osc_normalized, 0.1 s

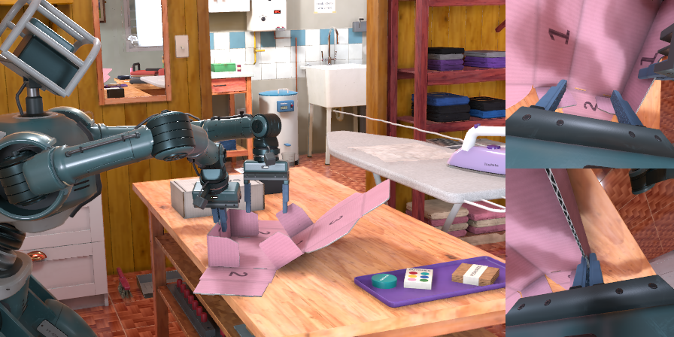R 446 77 60, 10 36 -93, -97 25 -1, 3. L 563 102 95, -2 -10 -99, -98 22 0, 82. Base. Camera 411 -1720 577, 6 98 -20, 100 -7 -3

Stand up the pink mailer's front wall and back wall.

[-0.014, -0.050, 0.000, -0.003, 0.005, 0.077, 0.98, 0.030, 0.010, 0.040, -0.017, 0.002, 0.057, -0.49, 0.000, 0.000, 0.000]
